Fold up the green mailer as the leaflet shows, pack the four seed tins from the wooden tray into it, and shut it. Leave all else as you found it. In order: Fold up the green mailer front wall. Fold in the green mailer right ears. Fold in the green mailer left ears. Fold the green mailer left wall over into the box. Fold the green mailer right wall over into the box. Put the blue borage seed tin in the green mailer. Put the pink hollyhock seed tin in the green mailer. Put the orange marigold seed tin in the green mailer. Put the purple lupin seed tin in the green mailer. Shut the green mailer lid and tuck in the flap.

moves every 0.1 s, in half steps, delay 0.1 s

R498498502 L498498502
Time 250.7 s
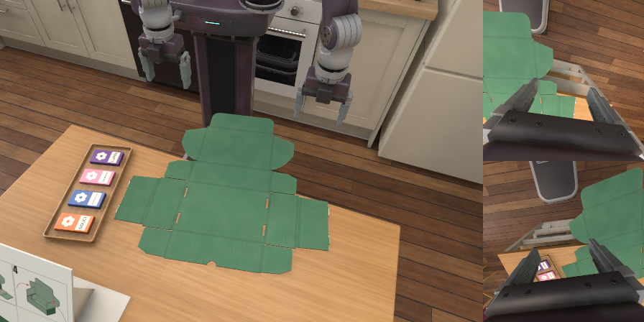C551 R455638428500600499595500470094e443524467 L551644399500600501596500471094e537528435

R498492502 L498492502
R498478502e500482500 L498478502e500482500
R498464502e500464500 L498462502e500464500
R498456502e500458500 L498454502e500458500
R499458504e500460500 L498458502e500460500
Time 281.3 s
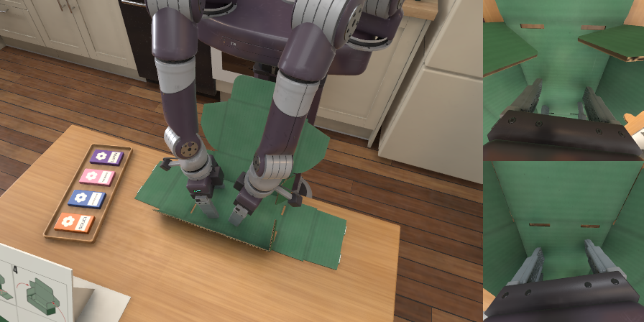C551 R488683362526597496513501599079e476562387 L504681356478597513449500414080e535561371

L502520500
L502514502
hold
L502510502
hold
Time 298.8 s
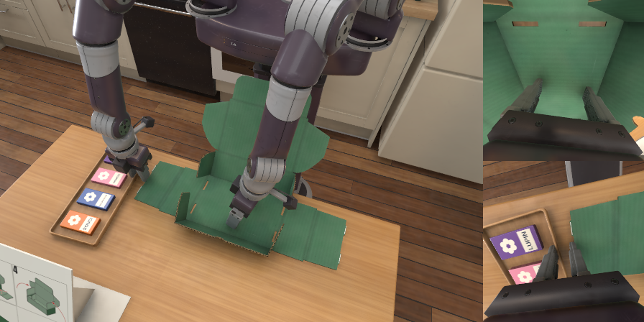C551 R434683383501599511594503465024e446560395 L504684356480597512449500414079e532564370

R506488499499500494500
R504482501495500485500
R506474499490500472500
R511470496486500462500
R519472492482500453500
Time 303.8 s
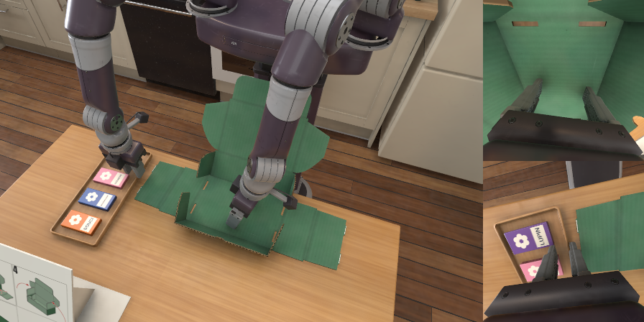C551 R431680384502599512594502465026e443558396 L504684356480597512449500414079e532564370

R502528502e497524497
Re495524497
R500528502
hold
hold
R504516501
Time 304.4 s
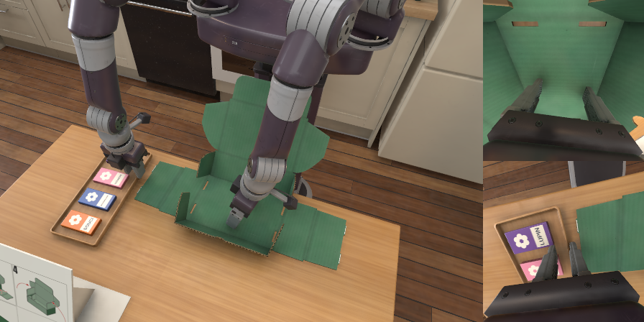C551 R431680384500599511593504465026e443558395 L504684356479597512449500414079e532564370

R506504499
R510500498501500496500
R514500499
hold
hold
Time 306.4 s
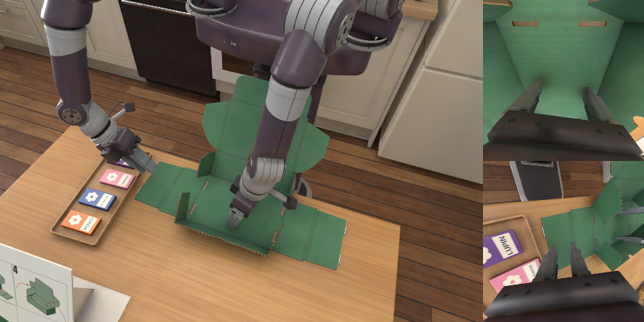C551 R444672380554584492579447470026e432559404 L504684356480597512449500414079e532564370

R559498481505496497500
R550470485515490505500
R546456486526488515500
R544456484532488524500
R546460486535490531500
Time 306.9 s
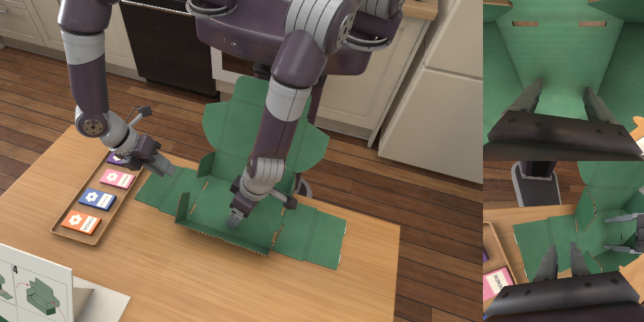C551 R458667375550586507583454469026e442556396 L504684356480597512449500414079e532564370

R548462484535494538500
R549472481528496537500
R547482482521498532500
R542490487514498526500
R534496488508500519500
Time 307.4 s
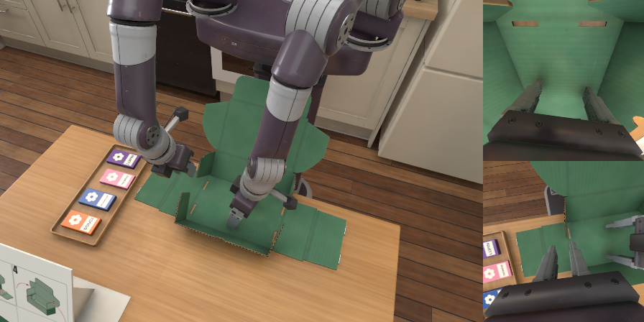C551 R471660370521592532593491465026e465547386 L504684356480597513449500414079e532564370

R521498493504500509500
hold
R502500500500500500500
hold
hold
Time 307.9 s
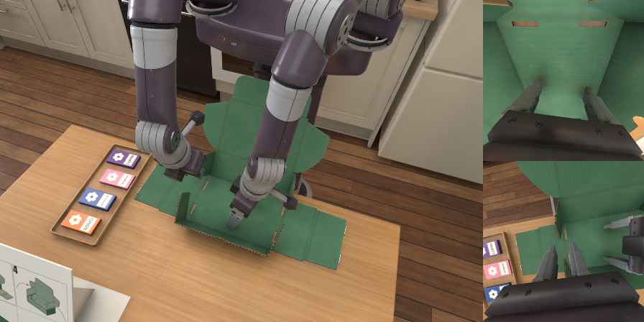C551 R475660369515593535594498465026e472548384 L504684356480597513449500414079e532564370

hold
R485472505495500497500
R466450512488502492500
R445458520481502488500
R430480525475502487500
R424492527474504485500
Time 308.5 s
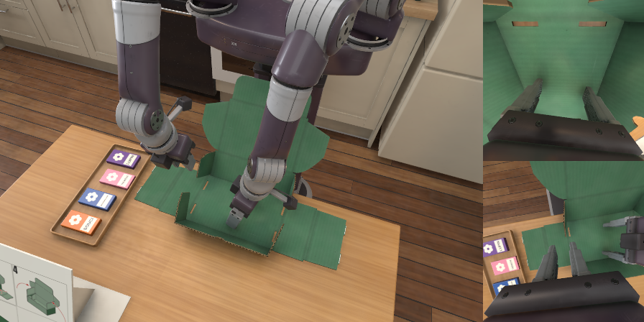C551 R466652372521595524593488465026e462537392 L504684356480597513449500414079e532564370

R424496529474504485500
R426508526476502483500
R428520526480502482500
R434528525484504483500
R442528523486502485500
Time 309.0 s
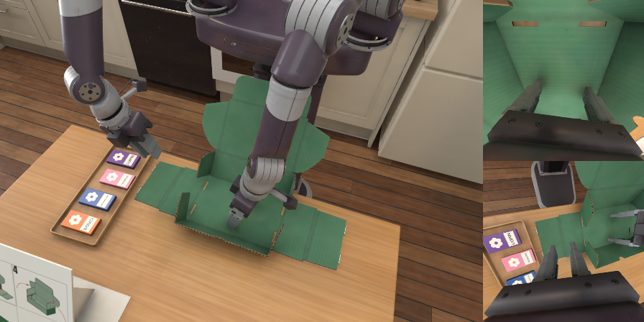C551 R447654378536593503588467466026e445539402 L504684356480597513449500414079e532564370

R464520514490500490500
R485508505495502495500
hold
R502500502500500502500
R502500502
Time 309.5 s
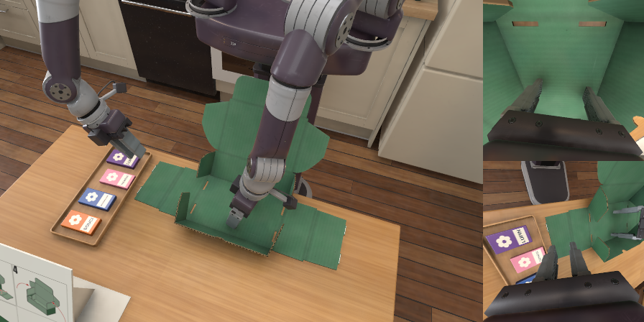C551 R438658381544590495584457468026e435545407 L504684356480597512449500414079e532564370

hold
R498506500503500505500
R482538510513500534500
R465572520526498562500
R468586513521498561500
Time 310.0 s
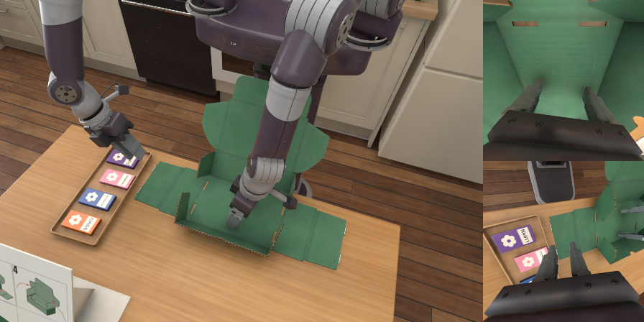C551 R436662383534594500589468466026e437545405 L504684356480597512449500414079e532564370

R478586503511500543500
R488568503505500523500
R496542501
R500524500
R502504502500500500500 L500498502500500500500
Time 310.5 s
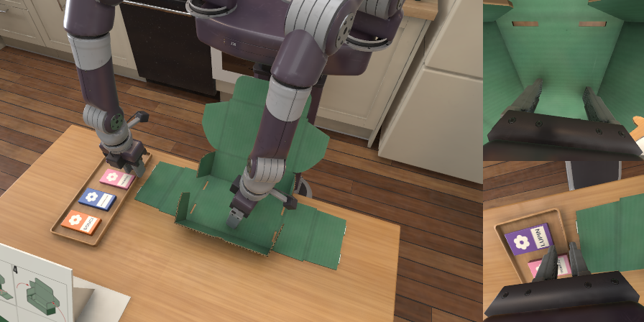C551 R431680385503599511594502465026e442557396 L504684356480597512449500414079e532564370

R500502500
L500500500
hold
hold
R502482502 L502506502
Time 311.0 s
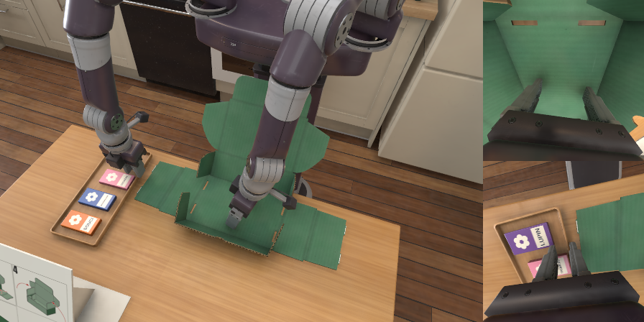C551 R431680384503599511594502465026e442557396 L504684356480597512449501414080e532563371

R507468494 L502510502
R529476455500492498500 L502512502
R550496418499486496500
R541516436
R519528475
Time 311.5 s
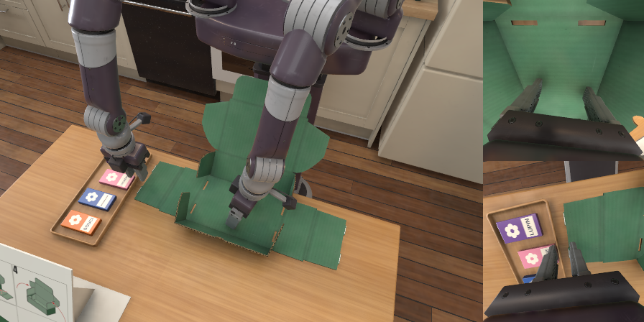C551 R438676373503599511596500471026e450557391 L504684356480597512449501414080e532564370

R502528500
R493520506500498500500
R483510508500496500500
R475502509498492500500
R472500512498488500500
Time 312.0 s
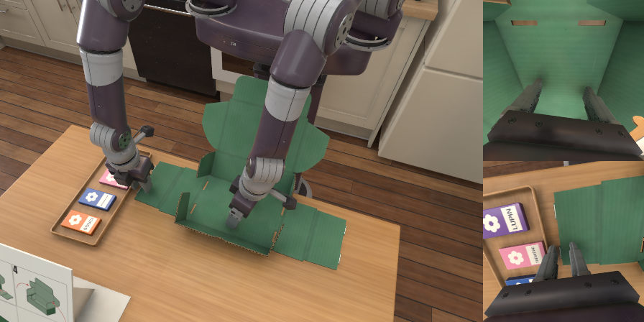C551 R437682373503599512596500472026e448561390 L504684356480597512449501414080e532564370

R470500513500488500500
R468500513500488500500
R470498513500486500500
R474498512500488500500
R482498512500494502500
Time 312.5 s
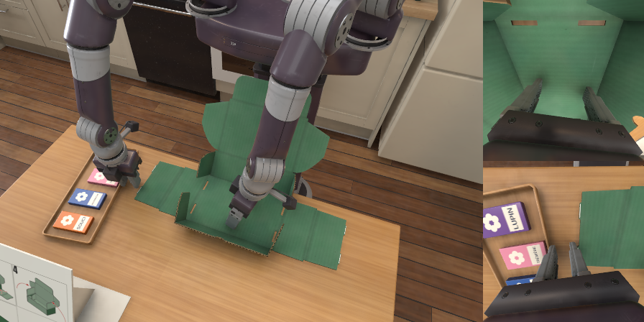C551 R428682377503599511599499484026e443562394 L504684356480597512449501414080e532564370

R505496525501514504500
R530492534501532504500
R531492532501532504500
R521496522503522503500
R510498510502510502500
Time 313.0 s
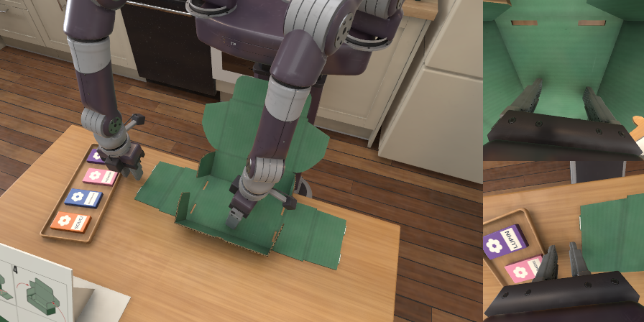C551 R430681383502599511595502469026e442559396 L504684356480597512449501414080e532564370

hold
hold
R502508502
R506516499
R506516499
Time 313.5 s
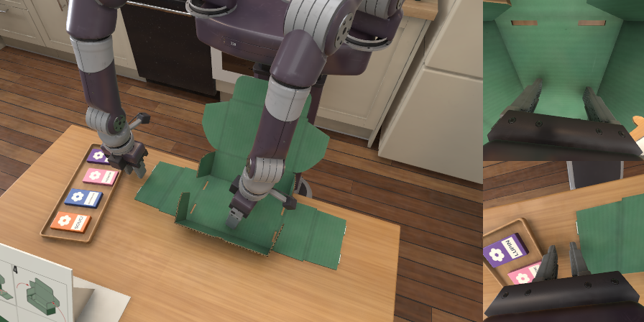C551 R432682385502599512594503465026e443559395 L504684356480597512449501414080e532564370

R502514500
hold
R502508500500502500500
hold
hold
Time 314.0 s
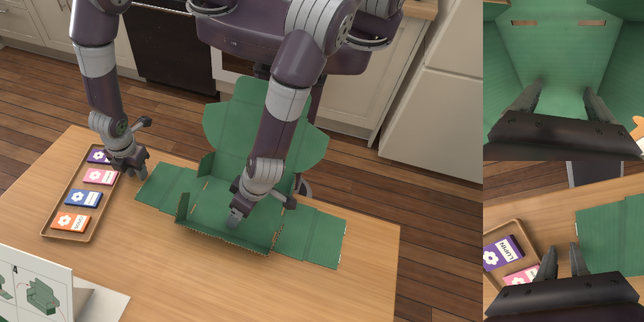C551 R432684384502599512594502465025e443561395 L504684356480597512449501414080e532564370

R502504500
R504500499
R508498498
R510498498
hold
R504498499
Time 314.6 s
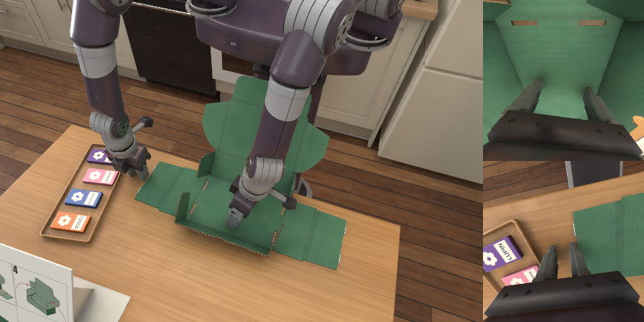C551 R433684384502599512593502464026e444561395 L504684356480597512449501414080e532564370

hold
hold
R507500494
R510500492
R509498494
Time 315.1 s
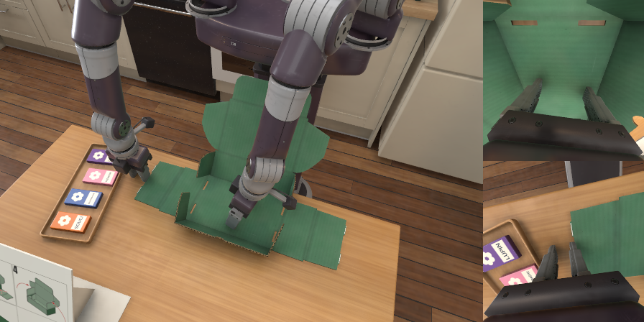C551 R434684383502599512593502465024e444561394 L504684356480597512449501414080e532564370

R507494494
R507488496497500495500
R509482496495500485500
R514476497490500472500
R518470496485500460500
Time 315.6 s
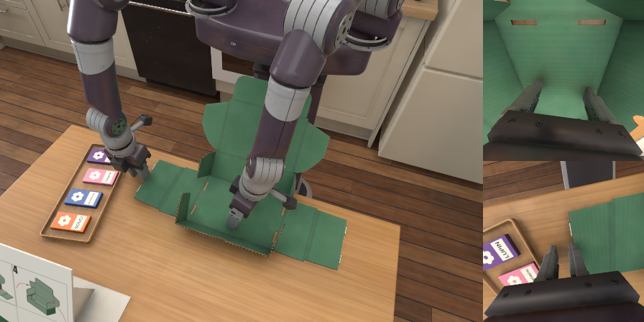C551 R435681383509599510593495465023e443559395 L504684355481597512449501414080e532564370

R525470493481500451500
R532474489480500447500
R540484485481500451500
R548494484483500459500
R553502480488502472500
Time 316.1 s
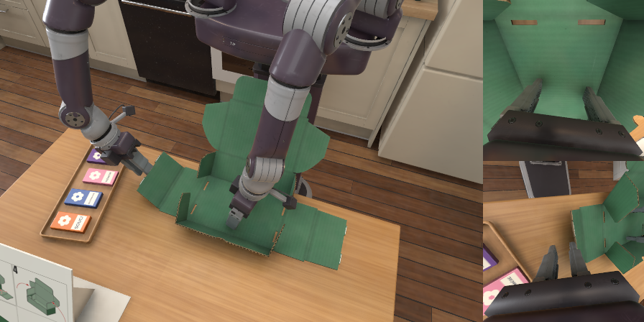C551 R441675380549587495582452469025e433560403 L504684355481597512449501414080e532564370

R555502482495500485500
R553486482507496496500
R554468484519492502500
R548456484525488513500
R546454484532488524500
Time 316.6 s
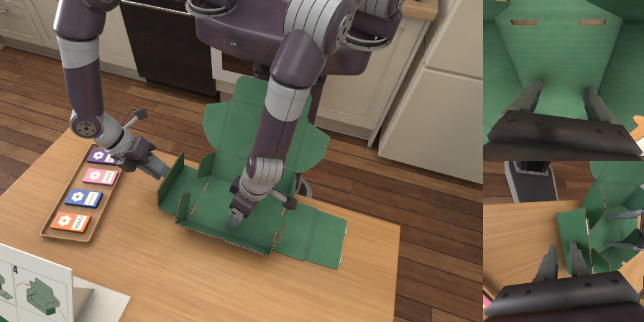C551 R456669375553585504581451469025e442558396 L504684355480597512449501414080e532564370

R548458484533490532500
R550462483533494538500
R549472481527496539500
R549480481522498534500
R543488482514500526500
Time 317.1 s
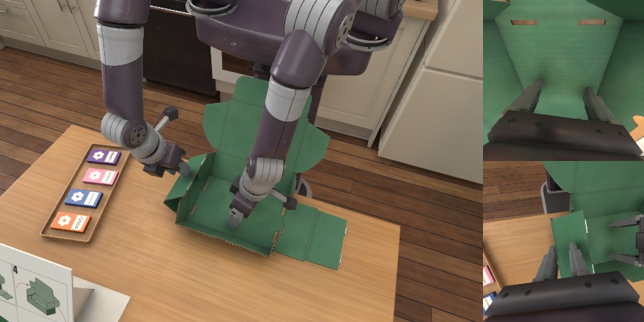C551 R469661370523592531593488465025e465548386 L504684355480597512449501414080e532564370

R536496486508500519500
R523500491 L501512504
R509500496501500504500
R502500500
hold
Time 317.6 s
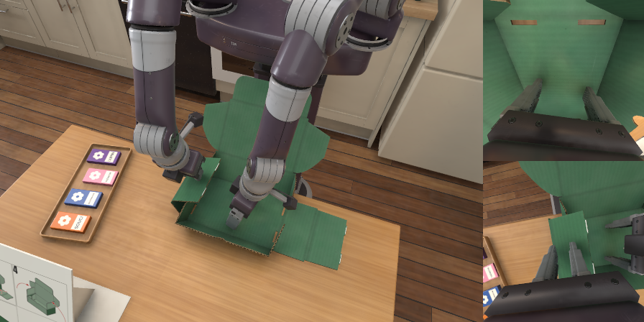C551 R474660368515592535594499465025e472549384 L504684355480597512449501414080e532564370

hold
R503504497500500498532 L501512504500500502514
R505506495499500496500 L501504504
L503472505
L503430505500500500500
R503500503498500500500 L502404502
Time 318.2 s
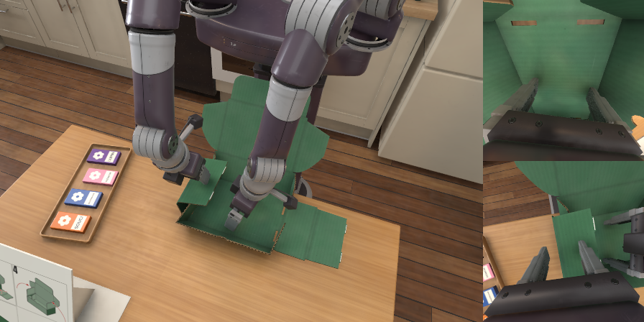C551 R474661367517592535594496465057e471549384 L504682356480597513449501414094e533562371

L511406502498498500500
L536422496494494501500
R501502504 L566444492490488500500
L584464490486484501500
L592476490484482501500
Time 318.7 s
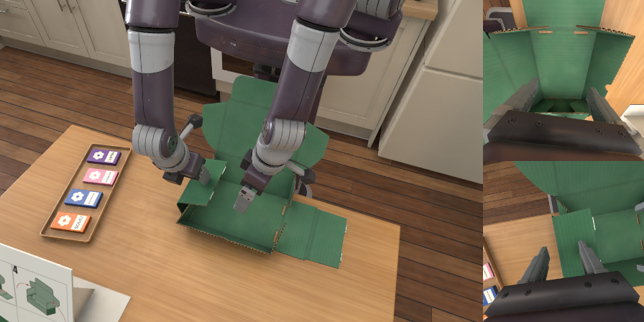C551 R475661367517593534594496465057e471549384 L511660354478597506453496412094e541541376

L588494491485484499500
L576510492487486499500
L546522496492492500500
L516526499496496499500
L501520494
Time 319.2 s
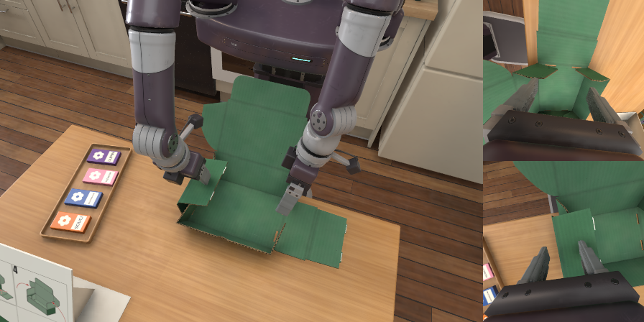C551 R475661367517593534593496465057e471549384 L531661352477597492465484408094e556542383

L495510487
L492512483
L492512481
L492512483
L493512485500500500500
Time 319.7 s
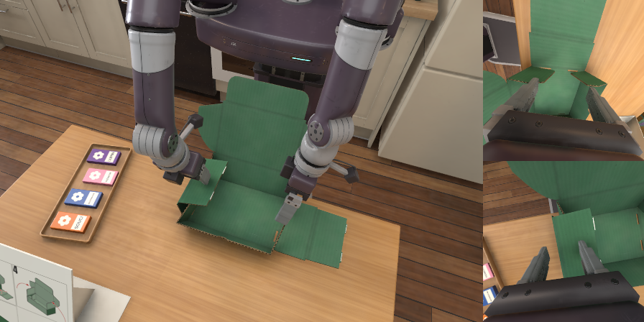C551 R475661367517593533594496465058e471549384 L530663348478597492466485407093e554543379

L496516491506500499500
L499518496511500496500
L500514502509500496500
Re502504500 L499510504504500499500e492506481
L499510504502500500500e494510491
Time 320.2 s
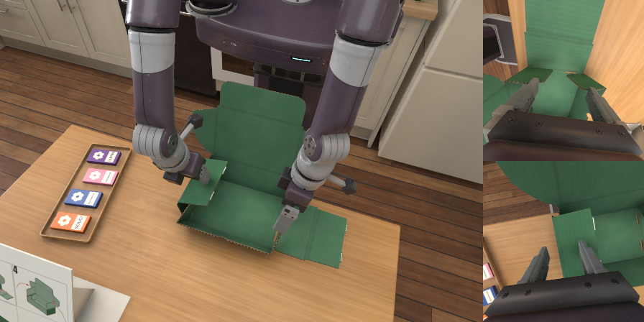C551 R475661367517593534594495465057e471549384 L529665345481598499465493407092e551544371

Le497512497
hold
hold
L494512511500498500467
L490514519500496500500
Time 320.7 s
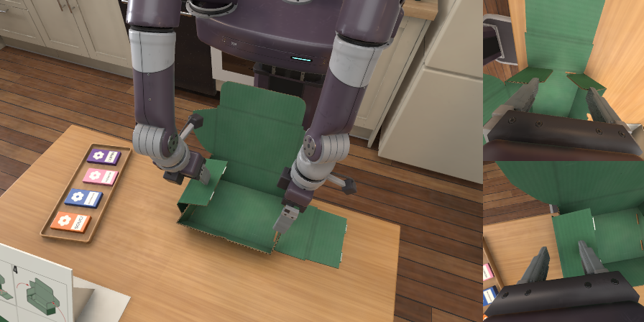C551 R475661367517593533593496465057e471549384 L529665345481598499465492406091e550544371

L488514521504496499500
L490512521506498499500
L492514520508500498500
L496516517508502498500
L499516515
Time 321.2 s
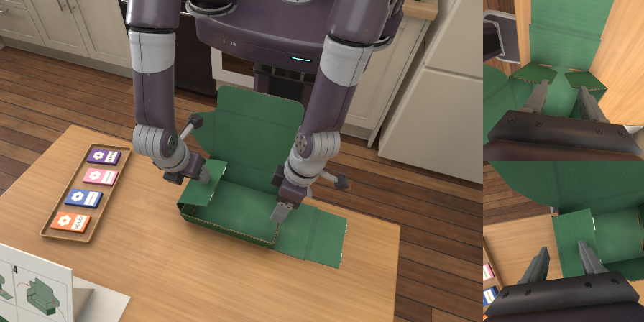C551 R475661367517593534593496465057e471549384 L526666348482598501467495406057e547545371

hold
hold
hold
L504516507500500500470
L503520505498500500500
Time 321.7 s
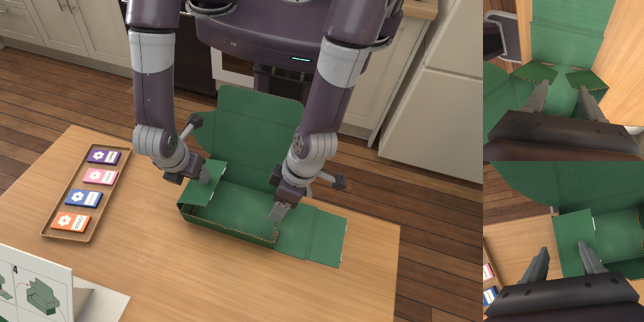C551 R475661367517593534593496465057e471549384 L525666349482598502467496406057e547545371

L503524505
L500514502
L503514503
L503516503
hold
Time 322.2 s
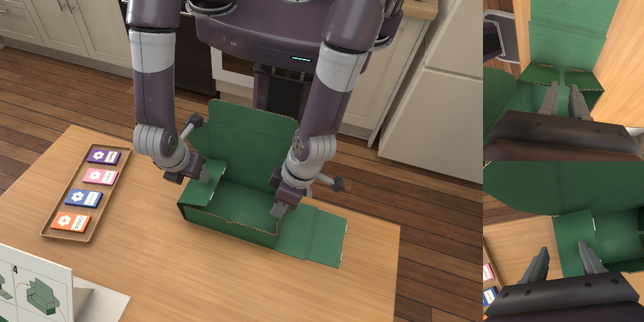C551 R475661367517593534593496465057e472549384 L525669349482598501467494406023e547547371

hold
R502504502498498490500
R504510501493496479500
R510516500489498470500
R518520498489500470500
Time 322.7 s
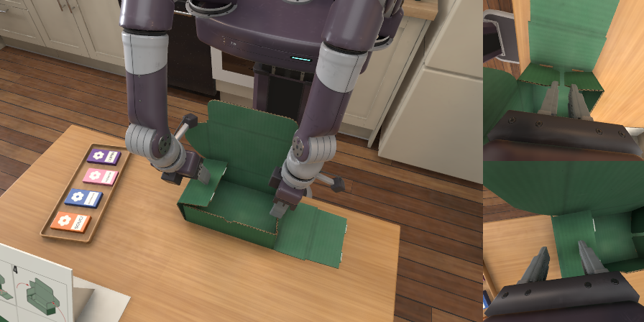C551 R475662367526591531593485467057e469551384 L525669349482598501467494406023e547548371

R526520496
R532518495502498502500
R529518500509498514500
R520520508513500524500
R511524512516500527500
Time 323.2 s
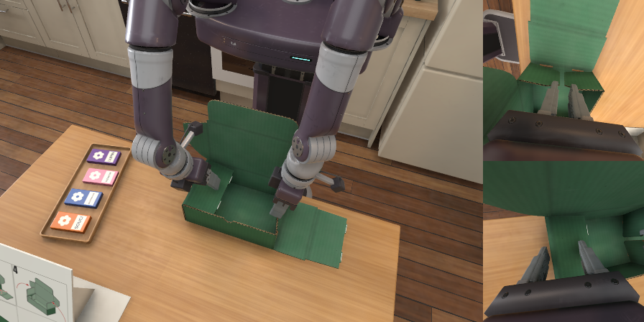C551 R481668367529590532593482467057e470556383 L525669349482598501467494406023e547548371

R503526514516498525500
R493528516512498518500
R487530517508500510500
R485528516506500509500
R486524511506500507500
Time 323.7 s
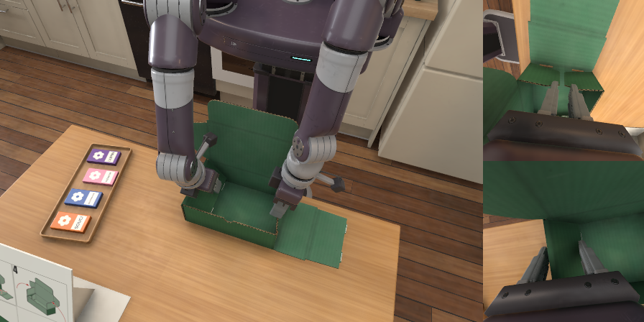C551 R480675370514589543594502466058e476563380 L525669349482598501467494406023e547548371

R491516508503500505500
R497510503
R498506502501498504500
hold
hold
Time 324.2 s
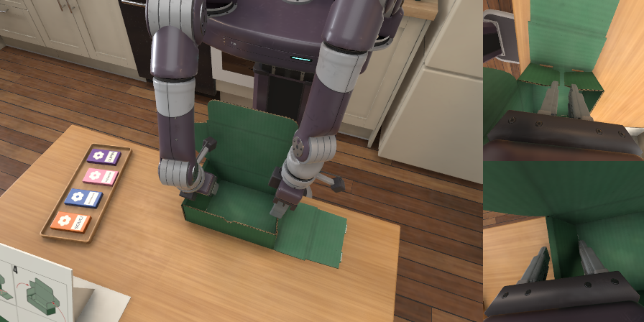C551 R478679372510589545594506467058e476568379 L525669349482598501467494406023e547548371

R500500500500500500500
R500500500500500500460
R498500500500500500460
R496502501500500500460
R495502503499500494468
R498504500496500493500
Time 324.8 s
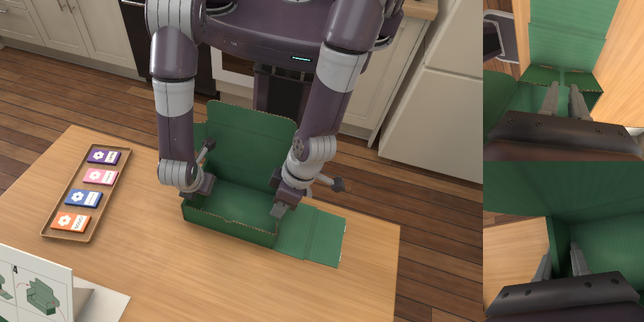C551 R478679372512589544594504467026e475568380 L525669349482598500467494406023e547548371

R500506500496500491500
R502506500496500493500
R502506500500500502500
R502504500502500508500
R504504499501500506500
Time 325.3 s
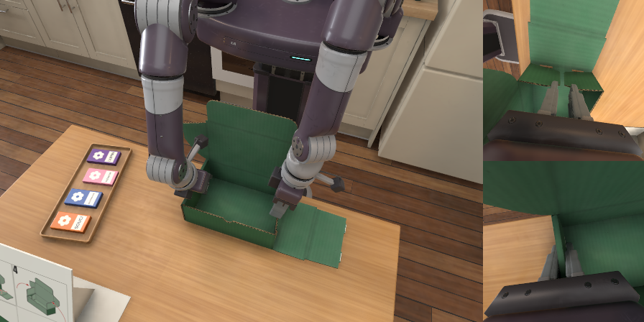C551 R477678372518589542594497467014e472567380 L525669349482598500467494406023e547548371

hold
hold
R504510499500500502504
R504516499
R504520499
